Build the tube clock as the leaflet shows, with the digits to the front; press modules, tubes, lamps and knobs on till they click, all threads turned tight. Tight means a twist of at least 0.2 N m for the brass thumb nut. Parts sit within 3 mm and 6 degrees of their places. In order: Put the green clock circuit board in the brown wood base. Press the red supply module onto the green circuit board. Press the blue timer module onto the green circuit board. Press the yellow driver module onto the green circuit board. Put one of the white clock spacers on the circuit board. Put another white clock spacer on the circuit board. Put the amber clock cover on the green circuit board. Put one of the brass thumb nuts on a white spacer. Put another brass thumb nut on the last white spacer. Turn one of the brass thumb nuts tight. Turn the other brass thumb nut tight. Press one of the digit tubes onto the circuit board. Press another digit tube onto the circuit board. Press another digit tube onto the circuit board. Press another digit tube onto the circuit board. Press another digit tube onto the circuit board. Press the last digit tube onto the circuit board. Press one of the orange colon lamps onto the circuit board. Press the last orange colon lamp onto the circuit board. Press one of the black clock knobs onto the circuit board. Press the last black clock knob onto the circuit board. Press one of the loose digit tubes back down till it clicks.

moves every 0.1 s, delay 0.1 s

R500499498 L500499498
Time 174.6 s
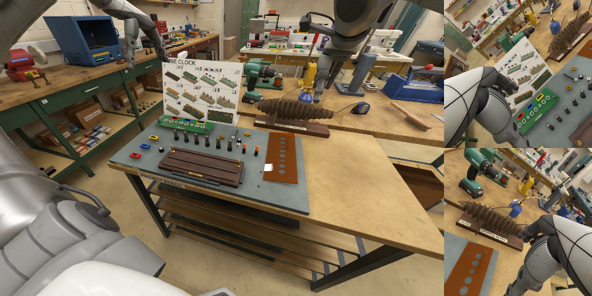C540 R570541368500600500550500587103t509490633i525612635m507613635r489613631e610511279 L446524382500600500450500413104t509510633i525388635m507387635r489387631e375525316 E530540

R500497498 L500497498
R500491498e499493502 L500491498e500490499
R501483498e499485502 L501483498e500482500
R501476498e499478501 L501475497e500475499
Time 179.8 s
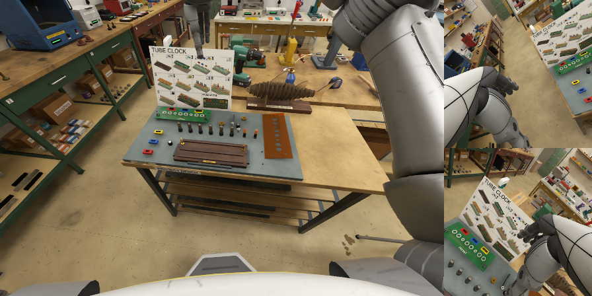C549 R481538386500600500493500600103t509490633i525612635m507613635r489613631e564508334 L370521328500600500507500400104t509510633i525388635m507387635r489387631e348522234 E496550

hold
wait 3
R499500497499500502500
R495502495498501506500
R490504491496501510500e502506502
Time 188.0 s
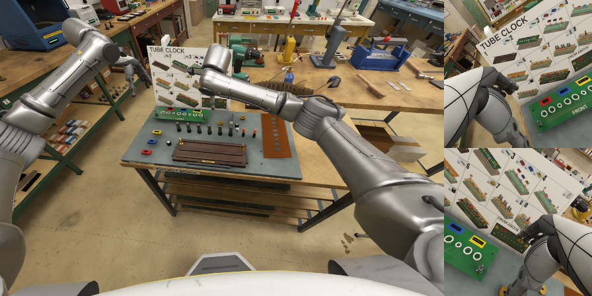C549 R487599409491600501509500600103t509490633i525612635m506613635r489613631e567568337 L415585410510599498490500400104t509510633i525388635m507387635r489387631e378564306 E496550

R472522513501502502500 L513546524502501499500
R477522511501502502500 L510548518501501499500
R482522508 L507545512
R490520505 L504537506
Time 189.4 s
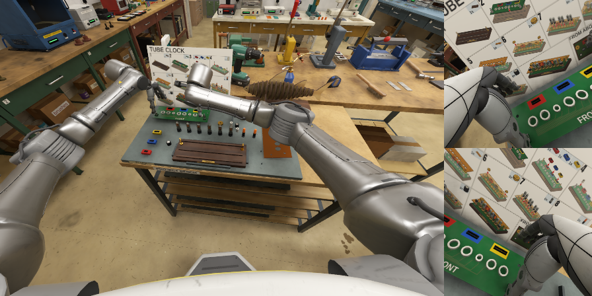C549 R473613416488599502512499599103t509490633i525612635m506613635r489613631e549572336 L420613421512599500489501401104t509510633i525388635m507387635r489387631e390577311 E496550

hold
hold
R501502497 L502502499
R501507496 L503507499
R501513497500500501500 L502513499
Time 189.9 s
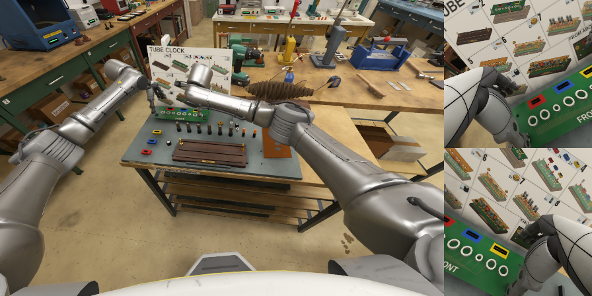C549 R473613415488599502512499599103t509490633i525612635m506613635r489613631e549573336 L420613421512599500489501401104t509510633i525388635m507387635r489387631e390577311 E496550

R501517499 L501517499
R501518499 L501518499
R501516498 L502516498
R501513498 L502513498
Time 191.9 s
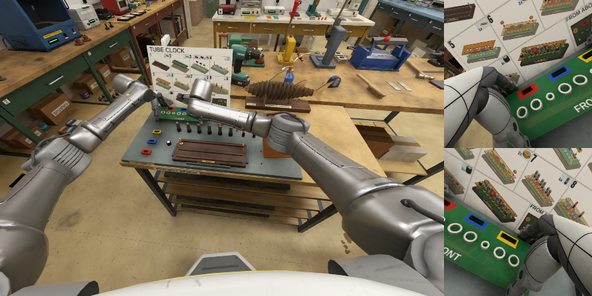C549 R473626415487599502512499599103t509491633i525612635m506612635r489612631e549579333 L421626421512599500489501401104t509509633i525388635m507388635r489388631e393583309 E496550

Rt500501500m500495500r500495500 Lm500505500r500505500
Rt500499500i500502500m500495500r500495500 Lt500501500i500498500m500505500r500505500
R502498498t500502500i500501500m500500501r500495500 Lt500495501i500501500m500501500r500501500
Rt500512502i500495501m500500501r500499500 Lt500485502i500507501m500501500r500501500
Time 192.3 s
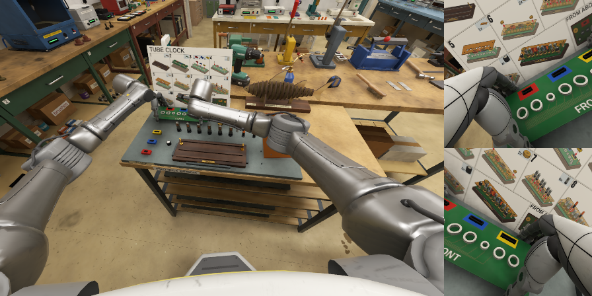C549 R473626415487599502512499599099t509491633i525609636m506606635r489606631e549579333 L421626421512599500489501401100t509508633i525391636m506394635r489394631e393583309 E496550

Rt500520503i499490502m500497500r500497501 Lt501476503i499511502m500503500r500502500
R501499499t500523503i499489502m500494500r500495501 Lt500478502i499511502m500506500r500504501
Rt500521503 Lt500479502i499512502m500507501r500505501
Rt500521502i500489502r500495501 Lt500479502
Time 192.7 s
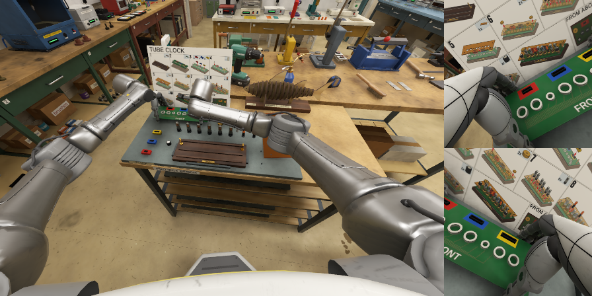C549 R473626415487599502512500599095t510495634i525607636m506606636r489607631e549580333 L421626421512599500489501401095t510504634i525393636m506393635r489392631e393583309 E496550

Rt500521502 Lt500479502
Rt500521502 Lt500479502m500506500
Rt500520502 Lt500479502
Rt500520502r500496501 Lt500479502
R501496499t499520502 L501496499t500479502
R501492499t499520502 L501491499t500479502
R501487498t499520502 L501486498t499479502e500491504
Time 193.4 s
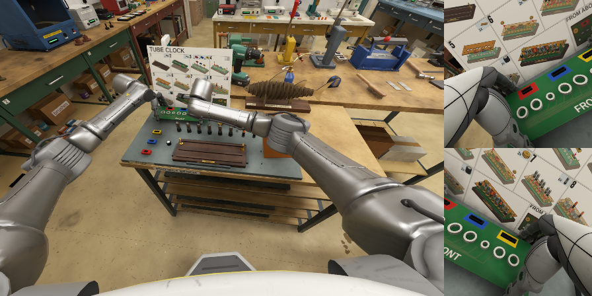C549 R473625415487599502512500599094t510495634i525607636m506605636r489607632e549579333 L421625421512599500489501401095t510504634i525393636m506394636r489393631e393583309 E496550

R502484497t499520502r500497500 L502483497t499479502e499490504
R506478491t499520502 L506477491t499479502i500511502
R512471482t499520502i499489502e520491505 L513471481t499479502
R519468471t499520502r500496501 L520468470t499479502
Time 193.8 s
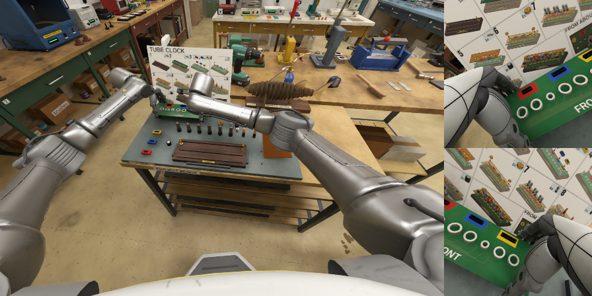C549 R475618413487599502512499599094t510495634i525607636m506605636r489607631e551578334 L422618419512599500489501401095t510504634i525393636m506394636r489393631e391580309 E496550

R525471461t499520502r500495501 L525471462t499479502
R528479456t499520502 L528479457t499479502
R529485455499500499500t499520502r500496500 L529485455t499479502
R529489454t499520502e535507492 L530489454t499479502
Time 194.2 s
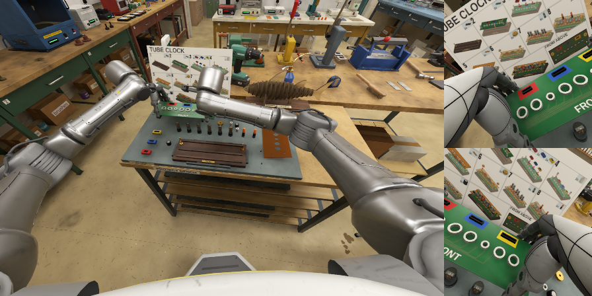C549 R484608398487599503512498599094t510495634i525607636m506605636r489607632e566578334 L432608404512599501489502401095t510504634i525393636m507394636r489393631e383581304 E496550

R530491453t499520502e535506491 L530491453t499479502
R530493453t499520502r500495501e534508489 L531493452t499479502
R530496452t499520502e532509488 L531496452t499479502
R530499453t499520502 L531499453t499479502
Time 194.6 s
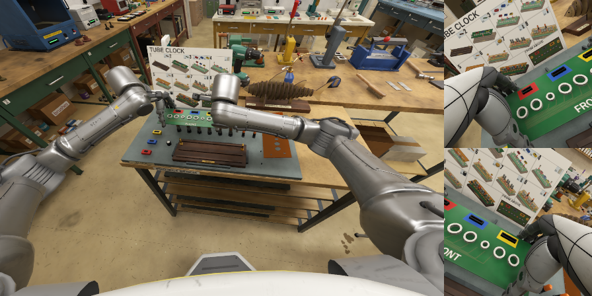C549 R496605379487599503512498599094t510495634i525607636m506605636r489607631e581581330 L444605385512599501489502401095t510504634i525393636m507394636r489393631e379585298 E496550

R530502453499500499500t499520502r500496500 L531502453t499479502
R530505454t499520502 L530506454t499479502e503512494
R529510454t498520502 L529510455t499479502e504514494
R523515463t498520502r500495501 L524514463t499479502
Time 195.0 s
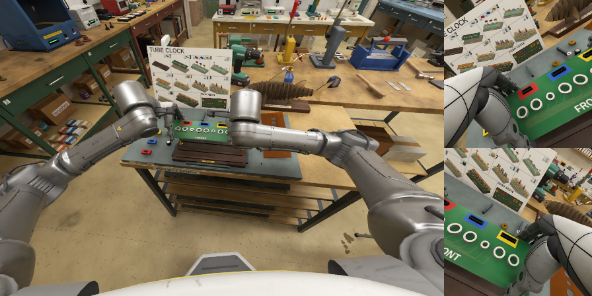C549 R508606361487599504512498599094t510495634i525607636m506605636r489607631e593586324 L456606367512599501489502401095t510504634i525393636m507394636r489393631e379590294 E496550

R515518476t498520502 L516517476t499479502
R507515488t498520502 L508515488t499479502
Rt498520502 L503508496t498479502
R500502498t498520502 Lt498479502
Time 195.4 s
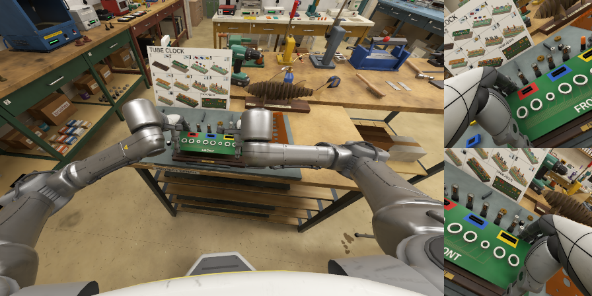C549 R514612352487599503512499599094t510495634i525607636m506605636r489606631e600591317 L461612358512599500489501401095t510504634i525393636m507394636r489393631e381596292 E496550

Rt498520502 L500499499t498479502
Rt498520502 Lt498479502
Rt498520502 Lt498479502
Rt498520502 Lt498479502
R499499500t498520502 L500500499t498479502
Rt498520502 Lt498479502
Rt498520502 Lt498479502
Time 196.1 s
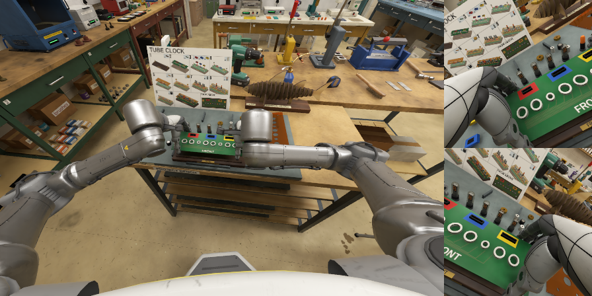C549 R514613352488599502512499599094t510495634i525607636m506605636r488606631e600592317 L461613358512599500489501401095t510504634i525393636m507394636r489393631e381597292 E496550

Rt497520502 L500499499t498479502
Rt497520502r501496500 Lt498479502
R500500499t497520502m500495500 Lt498479502
R500502499t497520502 L500501499t498479502
R500504498499500500500t497520502r500495501 L501503499499501500500t498479502
R500505498t497520502 L501505499t498479502
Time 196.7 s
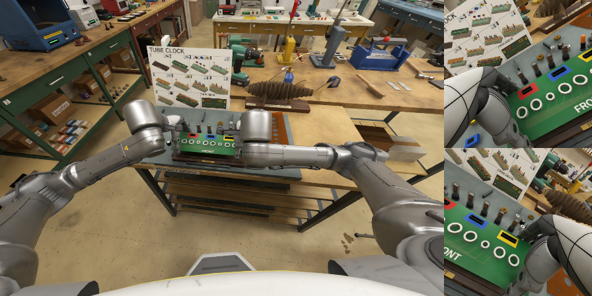C549 R513613352488599502512499599094t509495634i525607636m506605636r489607631e600592317 L461613358512599500489501401095t510504634i525393636m506394636r489393631e381597291 E496550

R500504499499500500500t497520502 L501505499499500501500t498479502
R500504499t497520502 L500504499t498479502
R500504499t497520502 L500503499t498479502
R500505499t497520502 L501504499t498479502
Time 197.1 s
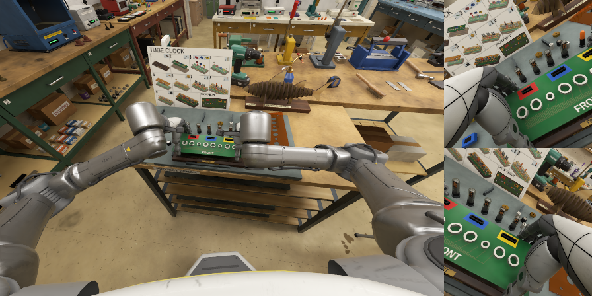C549 R513615352488599501512501599094t509495634i525607636m506605636r489606631e601593316 L461615358511599498488500401095t510505634i525393636m506394636r489393631e381597291 E496550

R500505499t497520502 L501505499t498479502
R500505499t497520502 L501504499t497479502
R500504499t497520502 L501504499t497479502
R500504499t497520502 L501504498t497479502
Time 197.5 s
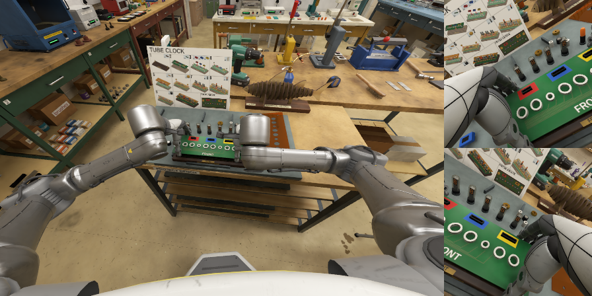C549 R513618352488599501512501599094t509495634i525607636m506605636r489606631e601594315 L461618358511599498488500401095t510505634i525393636m506394636r489393631e381598290 E496550

R500504499t497520502 L500505498t497479502
R500504498t496520502 L500504499t497479502
R500504498t496520501e502500499 L500504499t497479502
R500505499t496520501e502500499 L501504499t497479502
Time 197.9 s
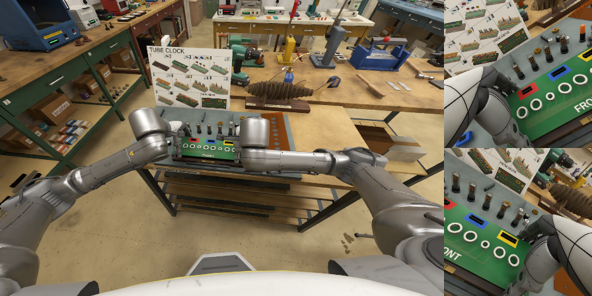C549 R513620352488599501512501599094t509495634i525607636m506605636r489606631e601595315 L461620358511599498488500401095t510505634i525393636m506394636r489393631e381600289 E496550

R500505499t496519501e501501499 L501505499t497479502
R500504499t496519502e501502499 L501504499t497479502
R500503499t496520502i500489502r500496500e501501499 L500502499t497479502
Rt496520502 Lt497479502
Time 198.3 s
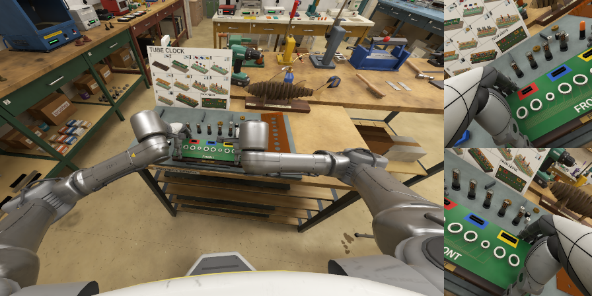C549 R513622352488599501512501599094t510495634i525607636m506605636r489606631e602596314 L461622358511599498488499401095t510505634i525393636m506394635r489393631e381601288 E496550

Rt496520502 Lt497479502
Rt496520502r500495501 Lt497479501
Rt496518502i500491502r500496501 L501500499t497481502m500505500
R500501499t498508501i500496501m500498500r500498500 Lt499492501i500505501m500502500r500502500
R500500499499500501500t500501500i500501500m500501500r500501500 Lt500500501i500499500m500499500r500499500
Rt500499500 L500499499t500500501
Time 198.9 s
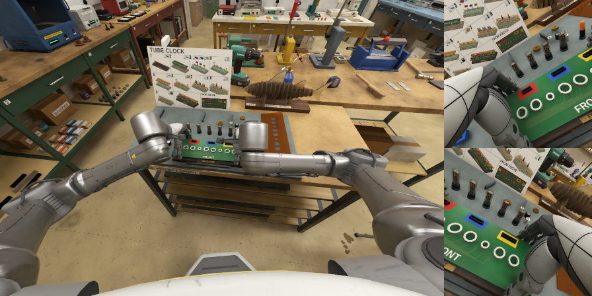C549 R513622352488599502512500599095t509494634i525607636m506604635r489606631e602596314 L461622358511599499488500401096t509505634i525393636m506394635r489393631e381601288 E496550

R500499499m500501500r500501500 L500498499t500500501i500499500m500499500r500499500
Ri500501500m500502500r500501500 Li500499500m500499500r500499500
R500498499t500499500m500503500r500502500 L500497500t500502500i500498500m500498500r500498500
R501495499t500497500i500501500m500505501r500504500 L500495499m500497501r500497500
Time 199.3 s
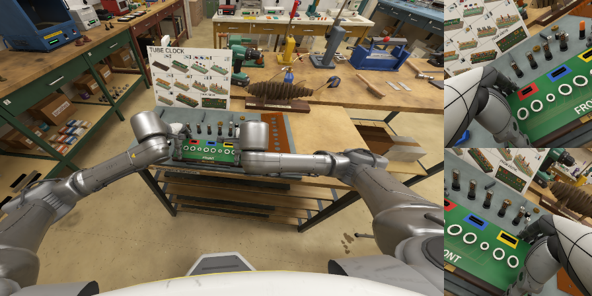C549 R513622352487599501512501599098t509493634i525609636m506606635r489607631e602596314 L461622358511599498488500401099t509507634i525391636m506393635r489392631e381601288 E496550

R501492499 L500491499t500502499m500496500r500495500
R500483499i500501500m500504500r500504500 L501483499i500499500m500497500
R500474499i500502499 L501474499t500501500r500498500
R500470499i500502499 L500471499t500501500i500498499
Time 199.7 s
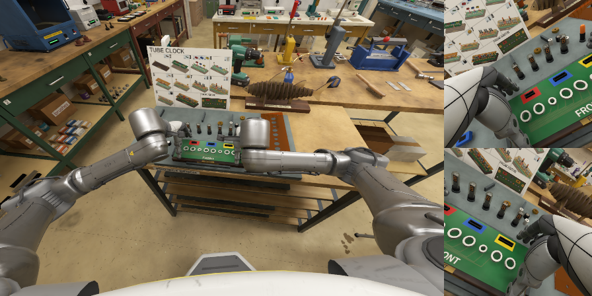C549 R513619352487599501512501599103t509490633i525609636m506611636r488612631e601595315 L461618358511599498488500401104t509509633i525390636m506388636r489387631e381599290 E496550

R500473499i500502499 L500473499
R500482499 L500482499
R500492499i500501500 L500491499
hold
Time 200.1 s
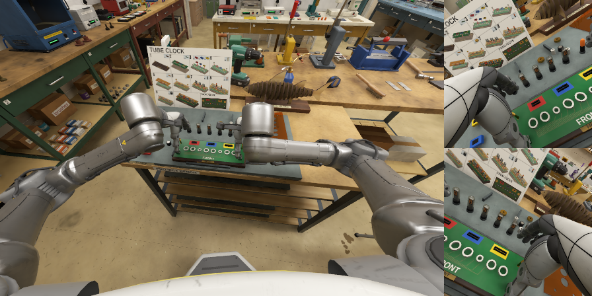C549 R513608352487599501512501599103t509490633i525612635m506613636r488613631e600590319 L461608358511599498488500401104t509510633i525388635m506388636r489386631e381594294 E496550

hold
hold
Li499500500m500502500
Li497500500m499524497r499514501
Li494500500m499548481r499542493
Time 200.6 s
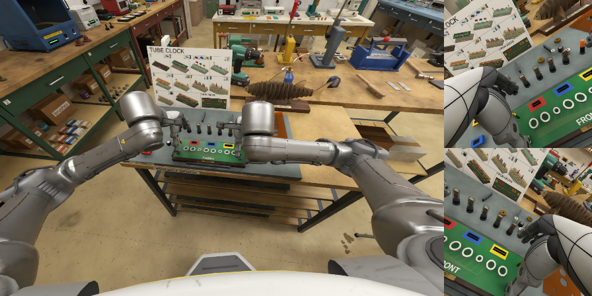C549 R513608352487599501512501599103t509490633i525612635m506613636r488613631e600590319 L461608358511599498488499401104t509510633i525388635m506388636r489386631e381594294 E496550

Li493500500m500555457r500564465
Lm501536453r501551447
Lm501514468r502523455
hold
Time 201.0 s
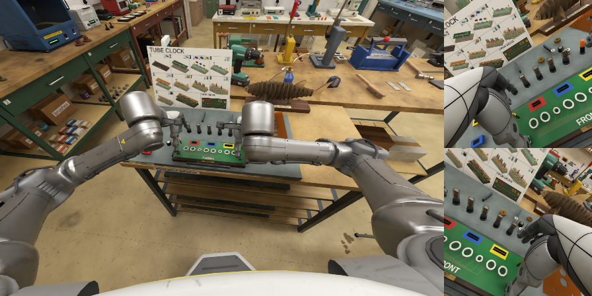C549 R513608352487599501512501599103t509490633i525612635m506613636r488613631e600590319 L461608358511599498488499401075t509510633i517389635m506450594r488453597e381594294 E496550

Lm500501496r501501493
R501499499 Lt500497501i499501500r500499495
R505493500500500499500e505493502 L492498498t501494501i499504501
R511485502500499499500e513480504 L479496497500500501500t502491500i500507500
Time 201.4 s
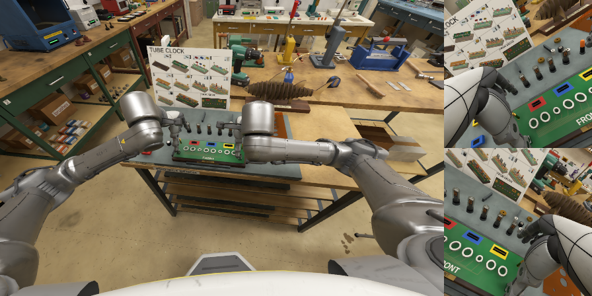C549 R513608352487599501512501599103t509490633i525612635m506613636r488613631e600590319 L461608358511599498488499401072t509509633i517390635m506453581r489458573e381594294 E496550

R523480505501497498500e528465501 L464497496501500503500t502490500i500507500
R534479507501496497500e539464492 L453501495501500504500t502490500i500508499
R543481510500495497500e542468483 L447504495501500504500t502490500i500508499
R546483511500494497500 L446507495500500504500t502490500i500509500
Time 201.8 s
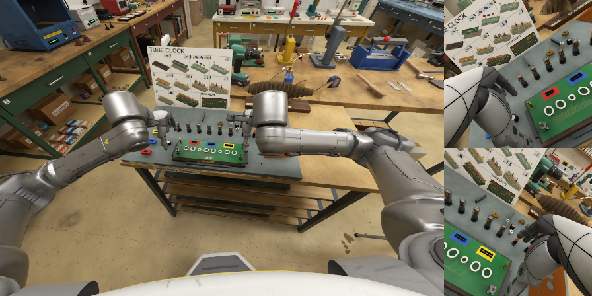C549 R522601354490599501509500600103t509490633i525612635m506613636r488613631e610579318 L448608357508600499488500401054t511497634i516401636m506453581r489456571e372591286 E496550

R547487511500494496500 L447512496500500505500t502490500i500509500
R546489511500494496500 L450516496501500505500t502490500i500510500e475487464
R545491511500495496500e531485471 L462519496t502490500i500511500e483493471
R544493511500495496500e528489471 L477519497501500502500t501492500i500511500
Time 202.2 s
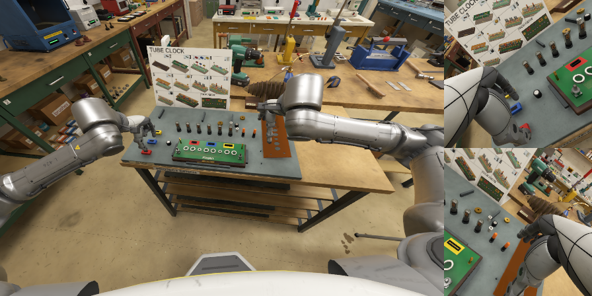C549 R541596359495600500500500600103t509490633i525612635m506613636r488613631e627568308 L426612356502600500488500401035t513484634i516413635m506453581r489456571e360585271 E496550

R537498509500496497500e521490476 L491514498t501493500i500507500
R527502507500497498500 L498506499500500501500t501494500i500505500
R514503503 L500501500t500499500i500504500
Lt500498500
